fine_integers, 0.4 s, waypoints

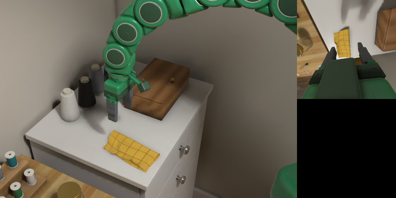R 443 561 128, 2 2 -100, 69 -73 0, 70. Camera -383 748 842, 74 -25 -62, -30 -95 2
44255,56080,12847,-29063,-11543,-450,6968

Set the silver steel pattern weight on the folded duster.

57782,52074,16301,-28973,-11399,-1182,6968
